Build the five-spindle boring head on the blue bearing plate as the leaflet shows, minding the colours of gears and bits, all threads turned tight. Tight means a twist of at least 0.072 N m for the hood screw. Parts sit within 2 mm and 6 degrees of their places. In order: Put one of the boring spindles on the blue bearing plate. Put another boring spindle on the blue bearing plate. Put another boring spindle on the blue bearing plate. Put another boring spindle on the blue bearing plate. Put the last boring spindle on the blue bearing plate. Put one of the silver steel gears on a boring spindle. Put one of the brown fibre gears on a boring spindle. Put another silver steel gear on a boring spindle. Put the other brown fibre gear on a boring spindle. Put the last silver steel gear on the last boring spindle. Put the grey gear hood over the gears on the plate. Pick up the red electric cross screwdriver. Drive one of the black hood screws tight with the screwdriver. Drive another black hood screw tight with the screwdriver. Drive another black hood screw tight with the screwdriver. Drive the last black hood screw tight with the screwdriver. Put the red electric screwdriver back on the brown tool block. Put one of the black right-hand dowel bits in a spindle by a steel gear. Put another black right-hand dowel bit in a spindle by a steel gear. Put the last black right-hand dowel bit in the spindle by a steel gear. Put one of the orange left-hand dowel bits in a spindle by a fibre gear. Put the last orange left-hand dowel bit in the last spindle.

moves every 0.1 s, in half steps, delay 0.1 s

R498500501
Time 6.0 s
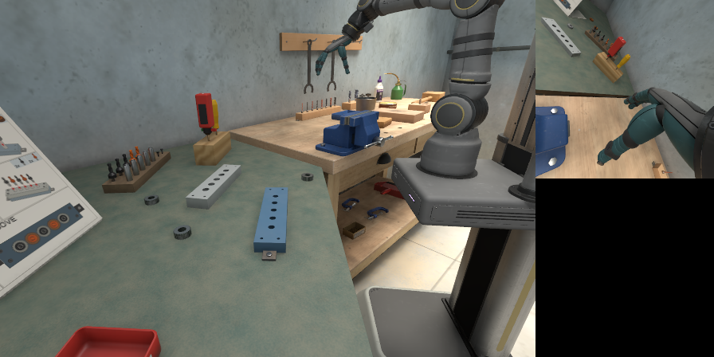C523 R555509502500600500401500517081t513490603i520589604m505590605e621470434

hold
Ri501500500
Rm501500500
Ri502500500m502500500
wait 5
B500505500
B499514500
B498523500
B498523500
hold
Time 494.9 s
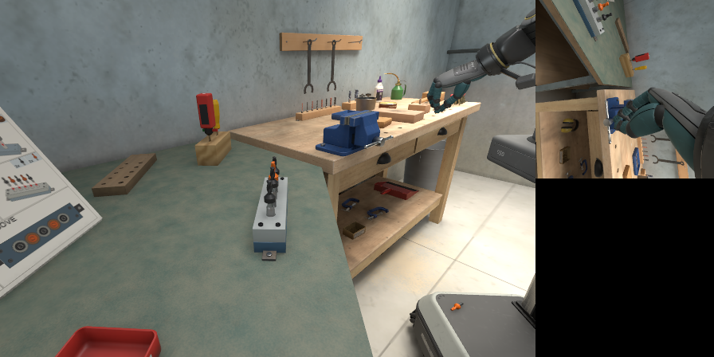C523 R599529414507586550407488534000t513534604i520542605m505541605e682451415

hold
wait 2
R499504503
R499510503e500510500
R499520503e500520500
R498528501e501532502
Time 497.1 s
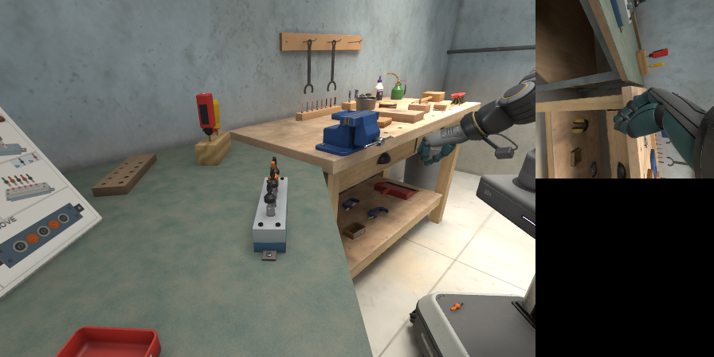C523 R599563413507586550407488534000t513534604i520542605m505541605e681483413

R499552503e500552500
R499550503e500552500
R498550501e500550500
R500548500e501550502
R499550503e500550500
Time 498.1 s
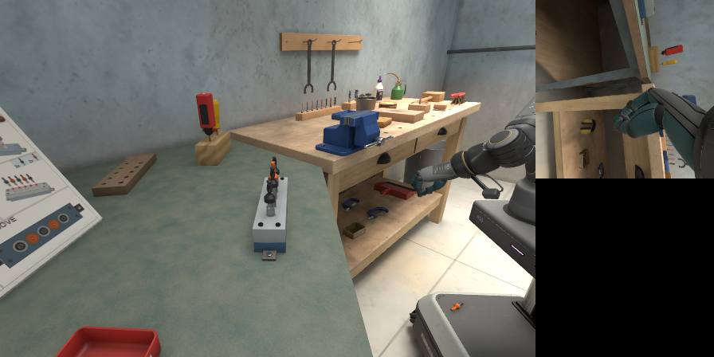C523 R599586414507586550407488534000t513534604i520542605m505541605e681506413

R501548502e501550502
R499550503e501550502
R499550503e500550500
R499548503e500550500
R500550500e500550500
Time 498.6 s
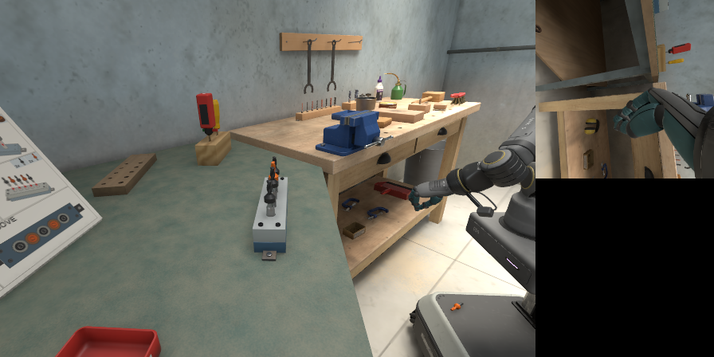C523 R599596414507586550407488534000t513534604i520542605m505541605e681517414

R500550500e500550500
R500550500e500550500
R498550501e500550500
R498550501e500550500
R499550503e500550500
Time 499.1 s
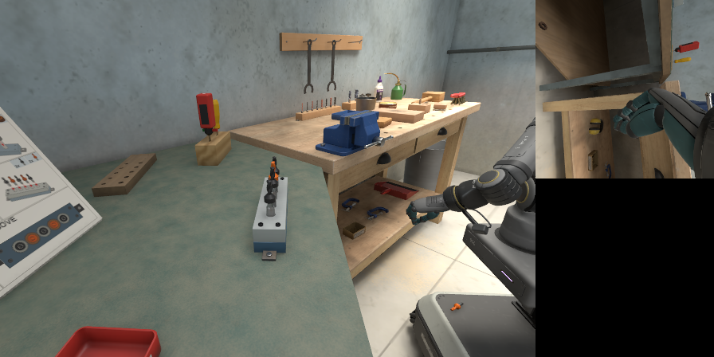C523 R599608413507586550407488534000t513534604i520542605m505541605e681528414

R501546502e501550502
R500540500e503550507
R500532500e504544509
R499524503e502532506
R499514503e501518502
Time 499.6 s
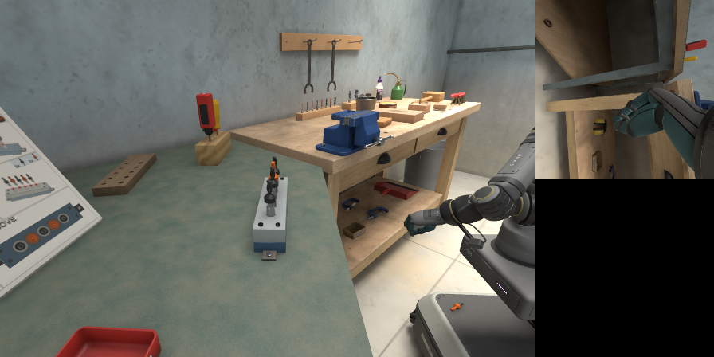C523 R599617414507586550407488534000t513534604i520542605m505541605e682539415

hold
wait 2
Ri500499500
Rt500495502i502509503m499496496
Rt499480503i499526503m499490482
Rt499464501i495540500m499491468
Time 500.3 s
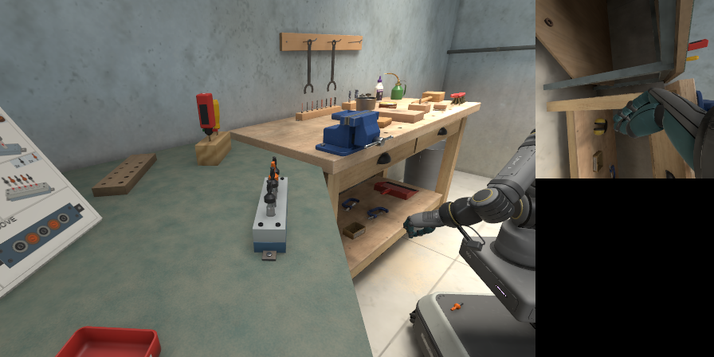C523 R599618414507586550407488534000t513534604i521544606m505540605e682541415

Rt501468499i493536497m501498466
Rt501473496i494523495m501505476
Rt501484497i496510497
Rt500491498
Rm500501499
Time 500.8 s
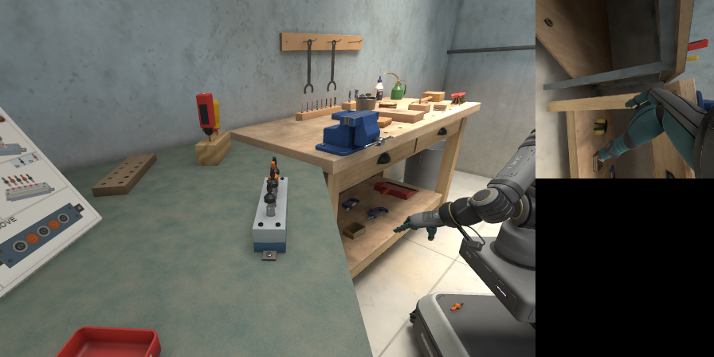C523 R599619414507586550407488534055t513493604i514586605m505535564e682541415

hold
R500502504503500497500t500504501i500495501
R500506511509498490500t500510501i500489501
R502510521515498483500t500512501i500489501
R502512527519496477500t500513500i500488500
R504514531521496472500t499511500i499488500
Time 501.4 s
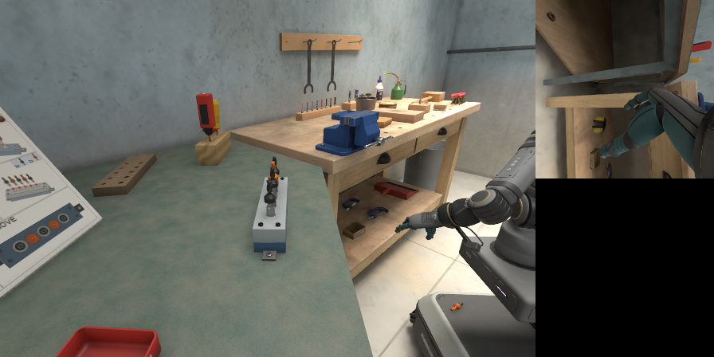C523 R599619415511583554406491533046t513499605i513578605m505536563e681542413

R505518533521494467500t499511500i499489500
R506522536522494463500t500504500i500498500
R507524538522494459500t501513499i501489499m500500498
R508528540523494456500t500501500i500497500m500501500
R511532543521494452500t500503500m500500501
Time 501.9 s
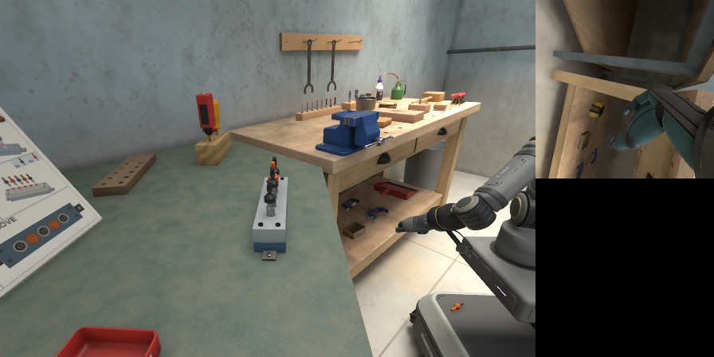C523 R601623423528568568405510529026t513512605i513565605m505536562e677544405

R514536544519494447500t500499500m500500501
R517538547516494444500
R517544547512494439500
R522548549508494436500
R524552548505494433500
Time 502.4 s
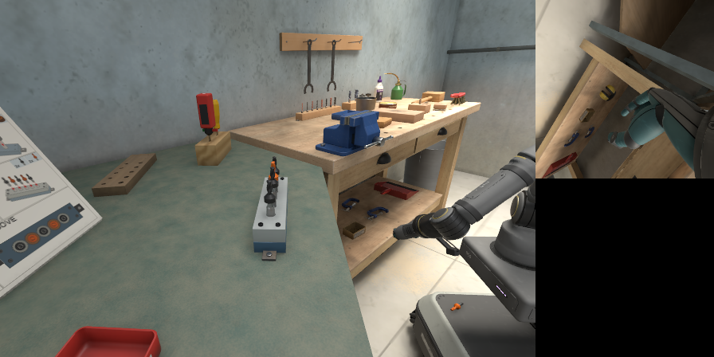C523 R605630433547542578415544529022t513515604i513563606m505537563e667549397

R529556551500494431500
R531560550495494429500
R536566550489496427500
R539570549482496425500
R546574548476496426500
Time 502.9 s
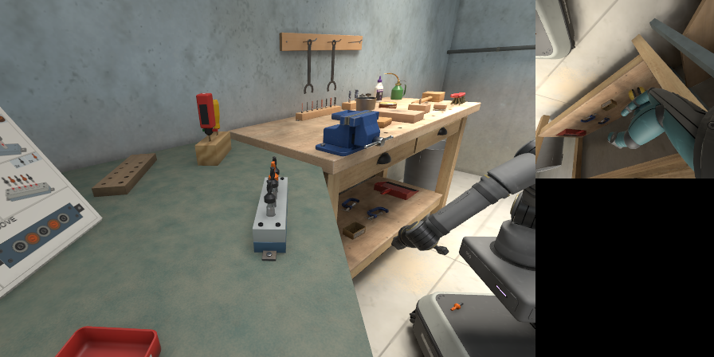C523 R612642444559513580448582525022t513515604i513563606m505537563e652559395

R551576546470496426500
R556580542463498426500
R559582538458500429500
R566586534450502432500
R570586528444502437500
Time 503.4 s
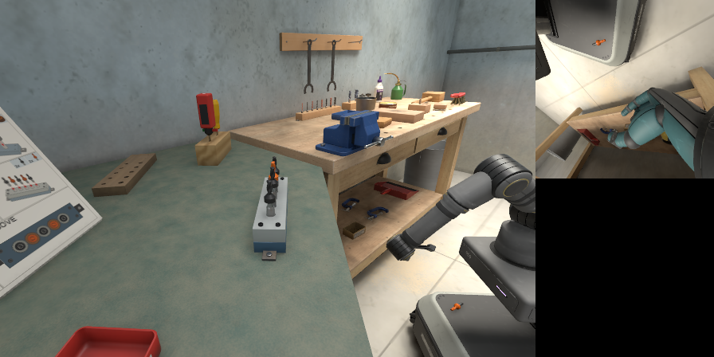C523 R622657453559497580496600506022t513515604i513563606m505537563e637571403

R573588520437504442500
R576586512432506446500
R580586504428508452500
R580584495426510457500
R581582486422512463500
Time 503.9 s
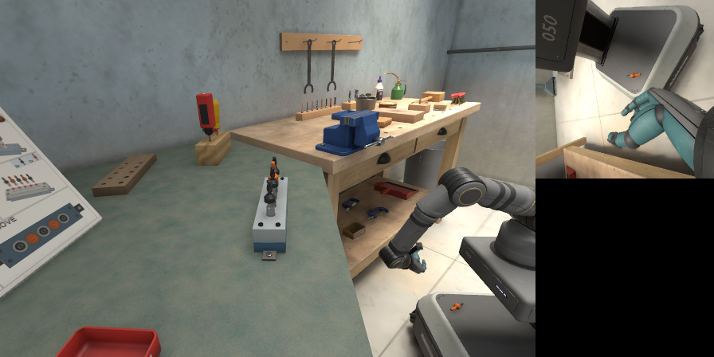C523 R640679457562507578544579458022t513515604i513563606m505537563e628586420

R579580476421514470500
R577578466419516477500
R574574459420518483500
R568568450419520488500
R567564453430520494500
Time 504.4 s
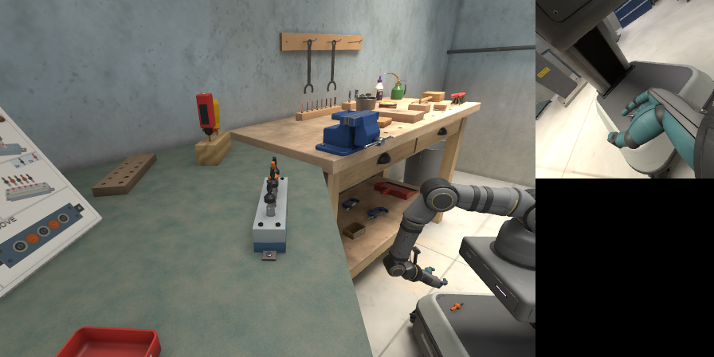C523 R658697451574533558551529419022t513515604i513563606m505537563e627601439

R574562465456514499500
R581562482
R584560489
R575552493
R556538494500500500500
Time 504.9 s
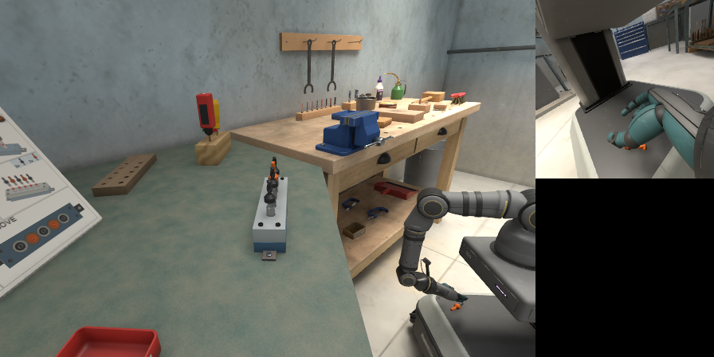C523 R675712443580547538543500410022t513515604i513563606m505537563e632615449

R533524497
R515512500
hold
hold
R500498500
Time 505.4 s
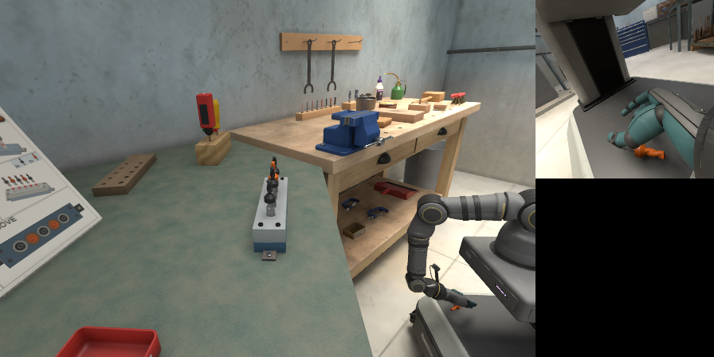C523 R682718443580547538543500410022t513515604i513563606m505537563e633621450

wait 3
R494502500
R485504500
R470508501
R460512501
R460518501
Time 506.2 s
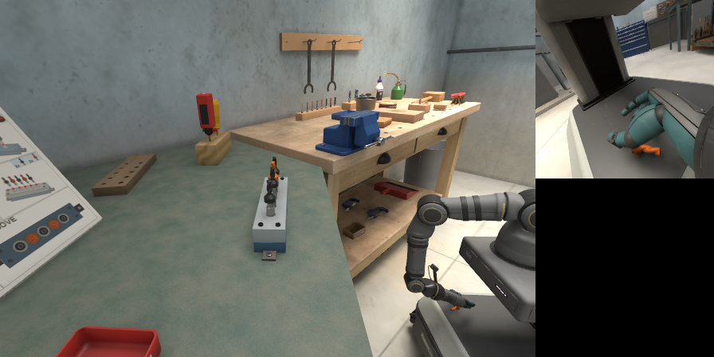C523 R680718443580547538543500410022t513515604i513563606m505537563e633621449

R470522501498502501500
R483522501
R494518500
R498512501
hold
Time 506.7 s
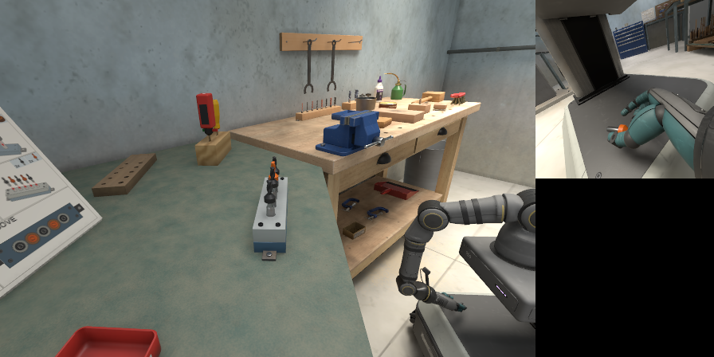C523 R674722443580547537542499409022t513515604i513563606m505537563e634626448

hold
hold
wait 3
R500508500
R500514500502502499500
R502520499
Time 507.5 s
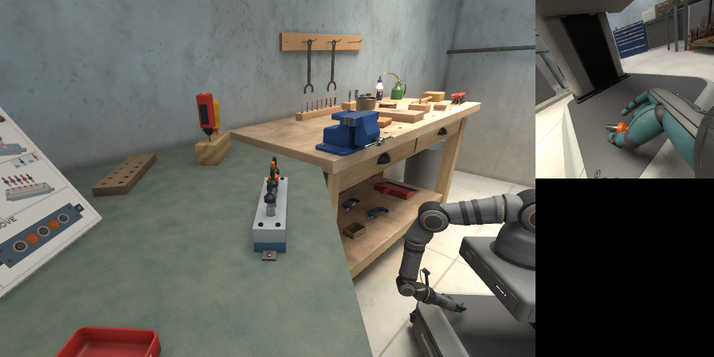C523 R674724443580547537542500409022t513515604i513563606m505537563e634627448

R502518499500502500500
hold
R500506500
hold
hold
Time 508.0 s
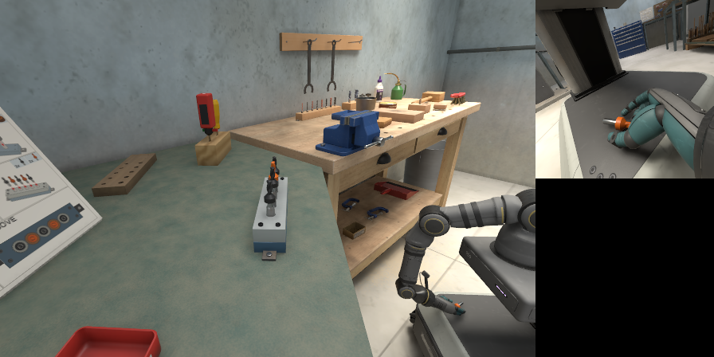C523 R674727443580547536541500409022t513515604i513563606m505537563e636630448

hold
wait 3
R502498499
hold
hold
hold
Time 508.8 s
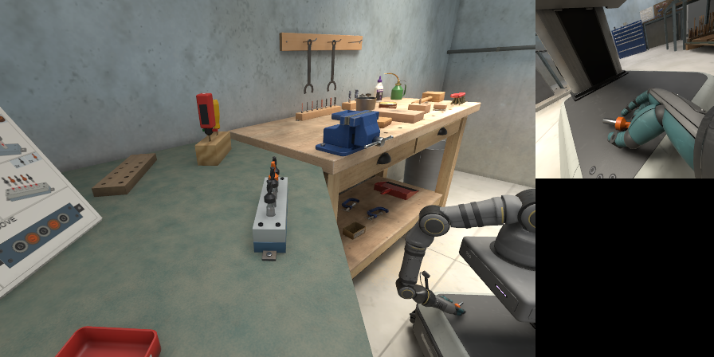C523 R675727443580547536541500409022t513515604i513563606m505537563e636630448

Rt500503500i500496500
Rt500505500i500494500
hold
Rt500504500i500494500
Rt500504500i500494500
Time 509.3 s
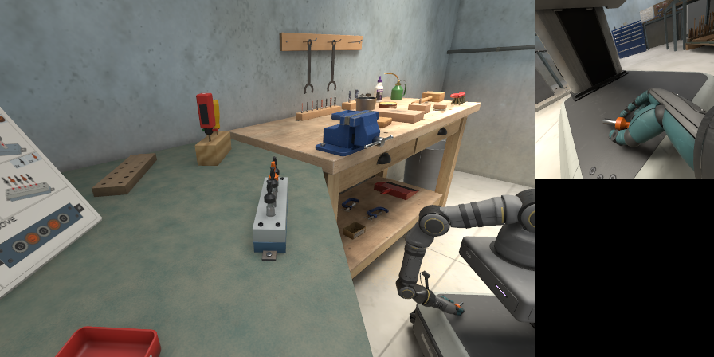C523 R675727443580547536541500409016t513519604i513559606m505536562e636630448

Rt500504500i500494500
Rt500504500i501494500
Rt500504500
Rt500502500i501496499
Rt501506498i501492497m500500498
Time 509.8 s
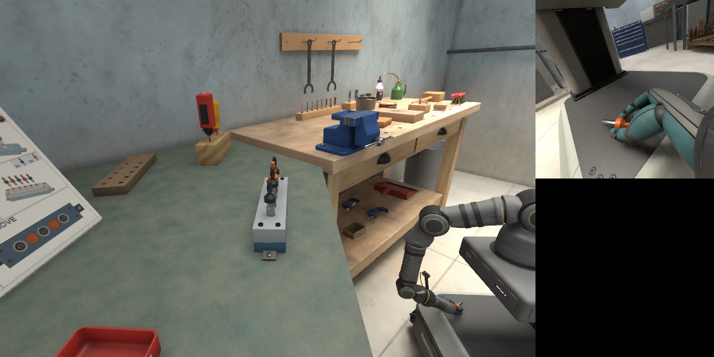C523 R675727443580547536541500409009t513523605i513553606m505536562e636630448

Rt501511497i501488496m500500497
Ri501489496
Rt501512497m500500497
hold
Ri502489497m500500497
hold
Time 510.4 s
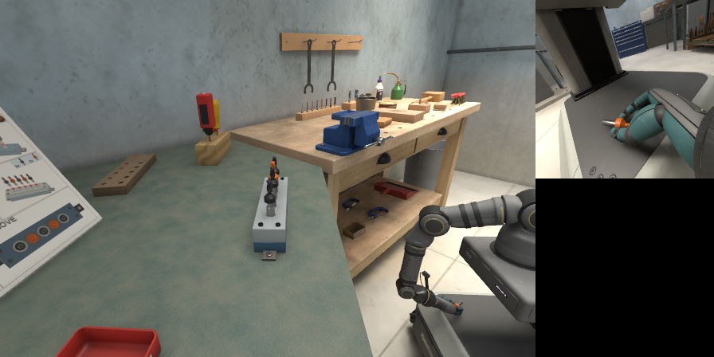C523 R675727443580547536541500409008t513523604i513551605m505537559e636630448

hold
R500496500m500500498
R500492500
R500486500
R500482500m500500498
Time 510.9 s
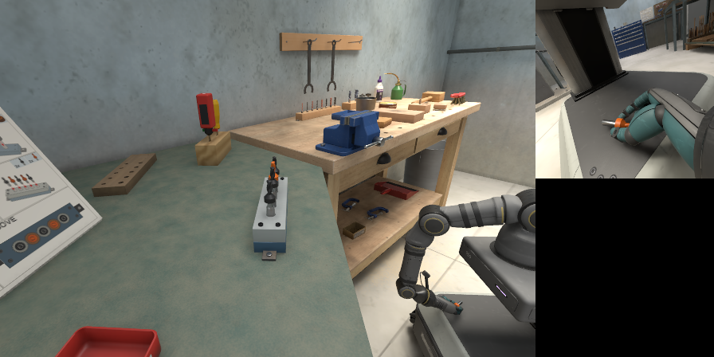C523 R675727443580547536541500409008t513523604i513551606m505537556e635630448

R500476500e491476499
R500474500e488474496
R500472500m500501499e492470501
R500474500e493476503
hold
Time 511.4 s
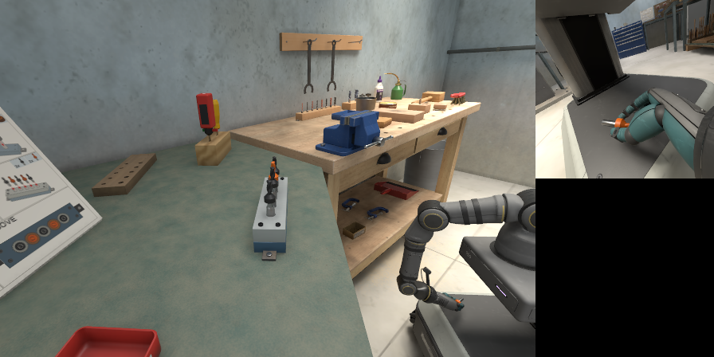C523 R675722443580547537542500409009t513523604i513551606m505537554e634625448

R500492500
hold
hold
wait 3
R496496502
R492492501
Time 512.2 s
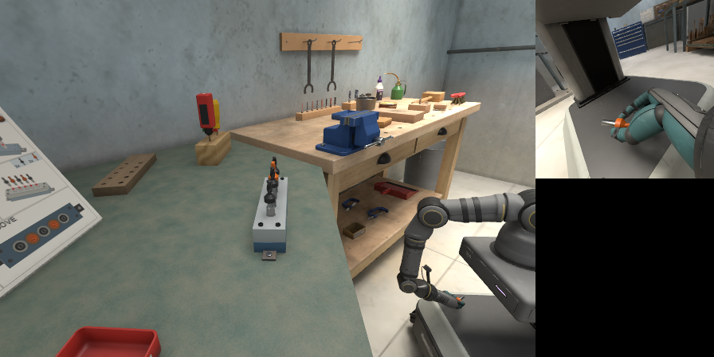C523 R675720443580547536541500409009t513523604i513551606m505538553e633623448

R484484502
R477476501
R465464504
R458456504
R452450505t502512497
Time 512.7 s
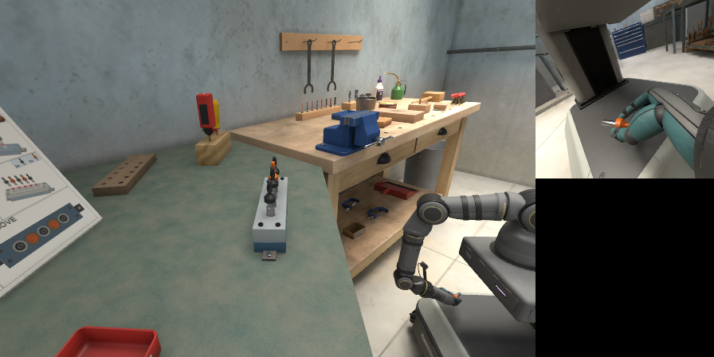C523 R671716443580547536541500409009t513523604i513551606m505538553e632619448

R447448507504500500500
R437446515522498506500
R430444524542494513500
R426442526558492520500
R424440525562494524500
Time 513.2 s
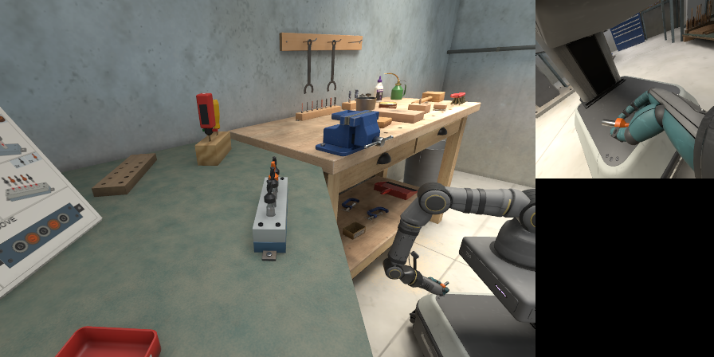C523 R656703447577545545543516411009t513523604i513551606m505538553e630607445

R423436519562496529500
R424434514559498532500
R428434508555500534500
R429434505552504537500
R433432499549506540500
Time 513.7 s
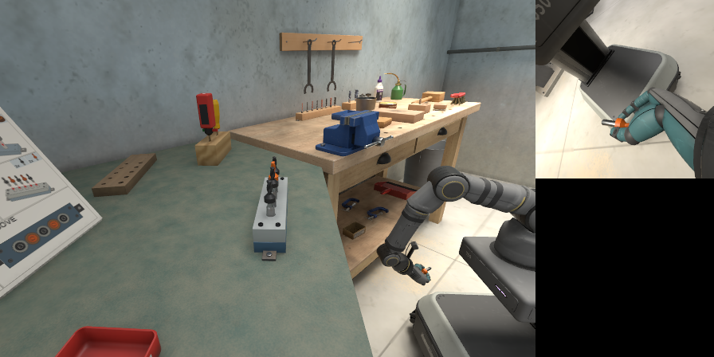C523 R639689451567536565535563430009t513523604i513551606m505538553e628588432

R433432495548506543500
R437430489544508545500
R440432486541508546500
R443430482535510548500
R447432481531510550500
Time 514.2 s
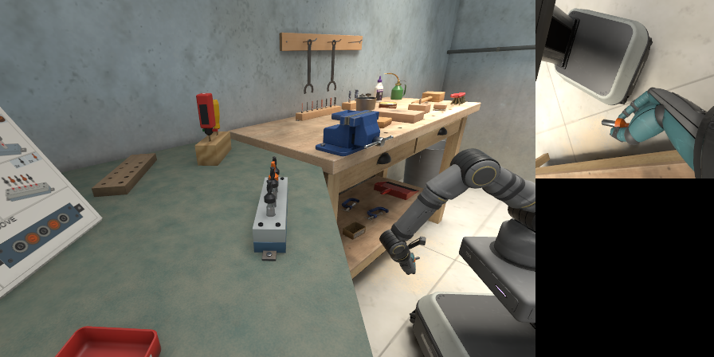C523 R625673449559533574504590456009t513523604i513551606m505538553e635571419

R450432477527510550500
R453434474525510550500
R456434471521512550500
R457434470517512551500
R462436470512512551500
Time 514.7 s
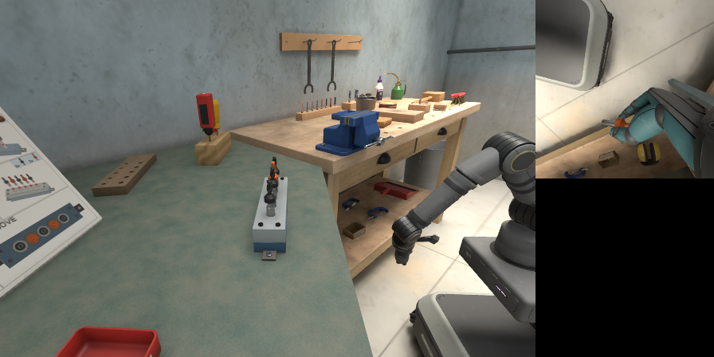C523 R614659444551540576466591475009t514523604i513551606m505538553e647558410

R466436469510510550500
R469438467507510549500
R472440464505510548500
R477442464501510545500
R478444463499508544500
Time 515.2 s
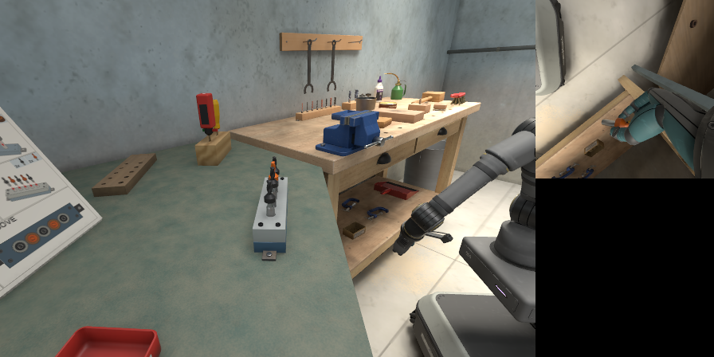C523 R606645436539553575432572485009t514523605i513551606m505538553e661549408

R481446465496508543500
R484448466495508541500
R486450467494508539500
R489452468494506537500
R492456469491504536500
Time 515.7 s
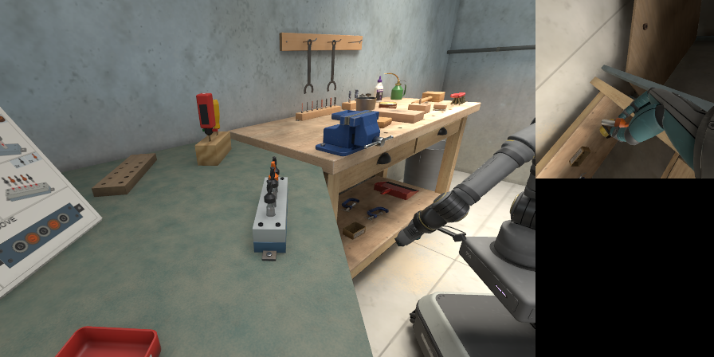C523 R602634428525566571412546488009t514523605i513551606m505538553e673544412

R492456469490504534500
R494460470489504531500
R495462472490504528500
R498466475490502523500
R499468477490502523500
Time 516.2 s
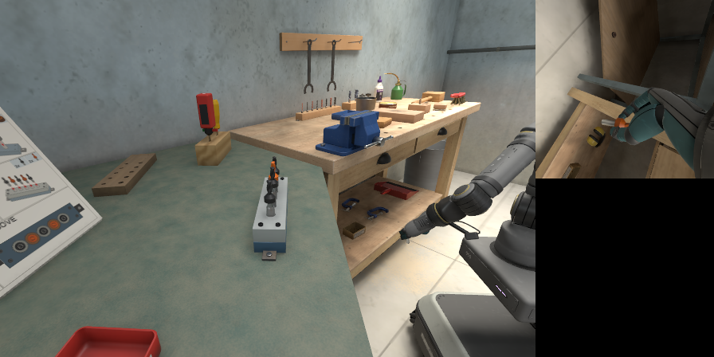C523 R600626422510575566404524488009t514523605i513551606m505538553e683541418

R501472480491502521500
R499474483491502519500
R500478485492500516500
R500480485493500514500
R501484487494500511500
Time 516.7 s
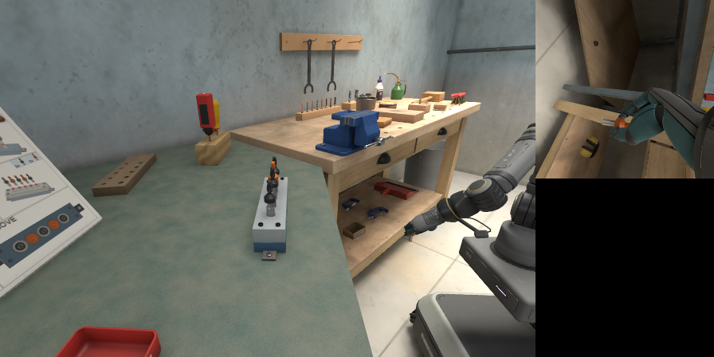C523 R600620417498580560401506488009t514523605i513551606m505538553e689541422

R500486489495500509500
R500490494496500506500
hold
R500498500
hold
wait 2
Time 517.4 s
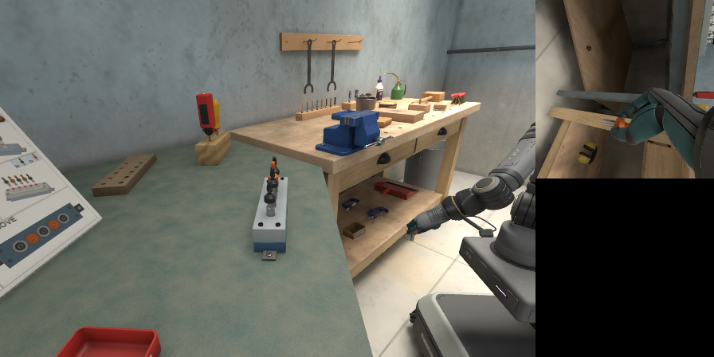C523 R600617414493582557401500488009t514523605i513551606m505538553e691541424

R498494501e496492506
R498484501e496484506
R500474500e498474505
R501468502e500466500
R501460502e500458500
R498452501e500452500
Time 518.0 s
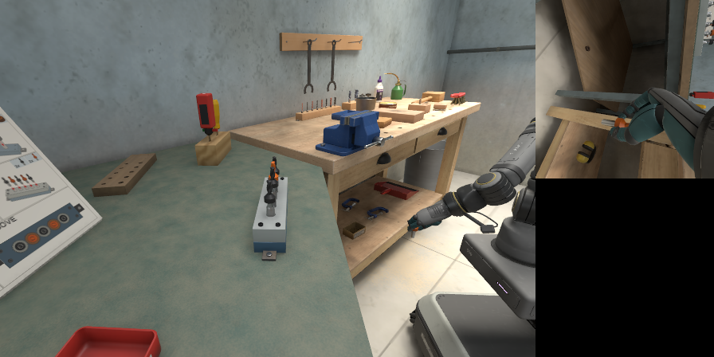C523 R600614414493582557401500488009t514523605i513551606m505538553e691538425

R498444501e501450502
R498438501e504450505
R500438500e504450505
R501444502e503450501
R500448500e500450500
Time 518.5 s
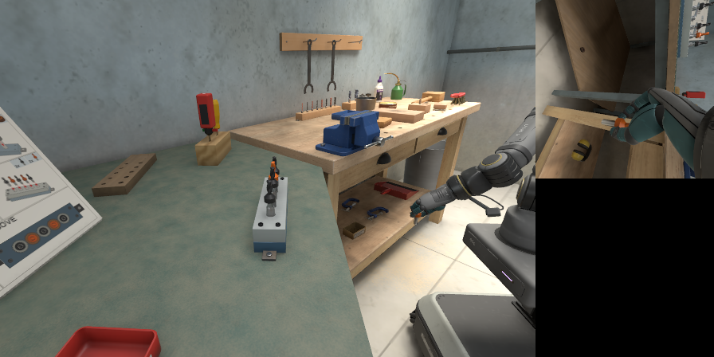C523 R600601414493582557401500488009t514523605i513551606m505538553e691527426

R499452503e499450498
R498452501e499450498
R499450503e500450500
R500450500e500450500
R500448500e501450502
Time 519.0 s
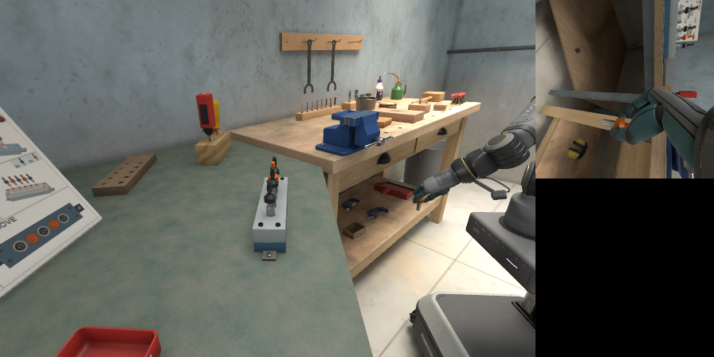C523 R600590414493582557401500488009t514523605i513551606m505538553e691516426

R498450501e500450500
R499450503e500450500
R499448503e500450500
R500448500e500450500
R500450500e500450500
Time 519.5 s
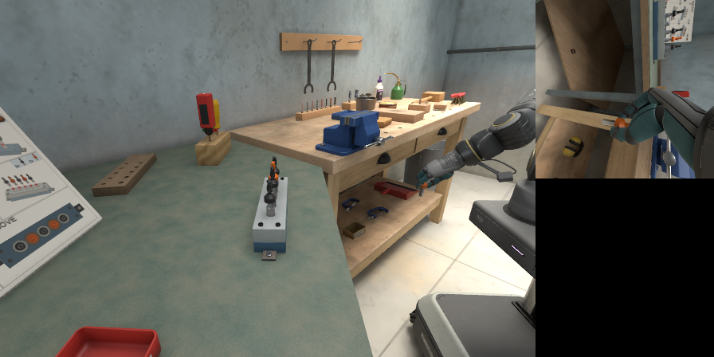C523 R600579415493582557401500488009t514523605i513551606m505538553e691504426

R498452501e499450498
R499452503e499450498
R499448503e500450500
R500448500e500450500
R500450500e500450500
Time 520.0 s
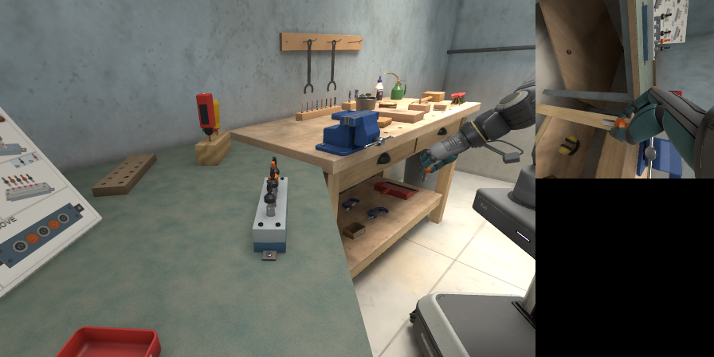C523 R600568415493582557401500488009t514523605i513551606m505538553e691493426

R498452501e497450499
R499450503e500450500
R499448503e501450502
R500450500e500450500
R498450501e500450500
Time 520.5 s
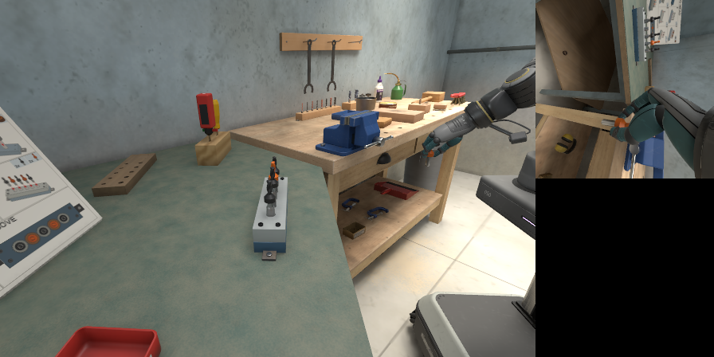C523 R600557415493582557401500488009t514523605i513551606m505538553e691482426

R498452501e499450498
R499450503e500450500
R501450502e500450500
R500448500e500450500
R498450501e500450500
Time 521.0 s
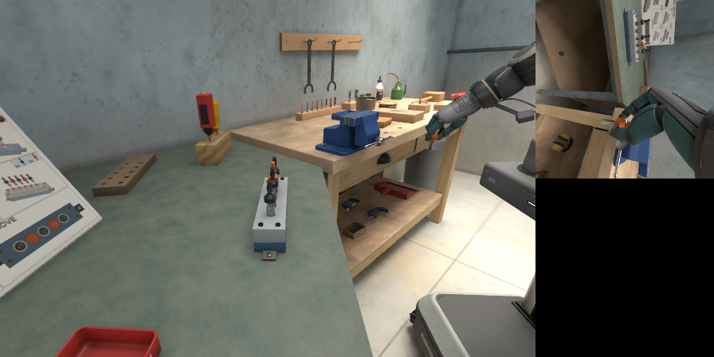C523 R600546415493582557401500488009t514523605i513551606m505538553e691471426

R498450501e500450500
R499450503e500450500
R499450503e500450500
R499452503e499450498
R498460501e497450497
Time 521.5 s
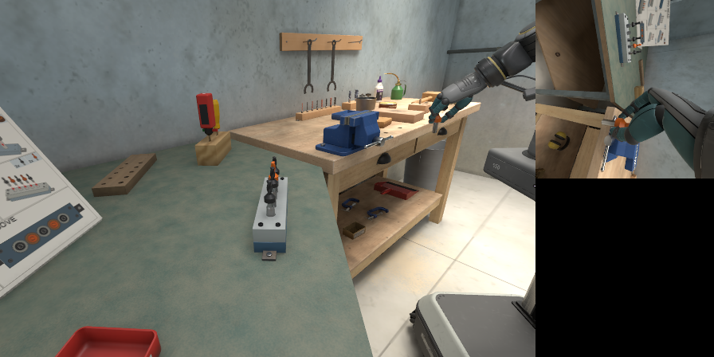C523 R600535414493582557401500488009t514523605i513551606m505538553e691460426

R500468500e496456495
R500476500e497468497
Re499482498
R498492501
hold
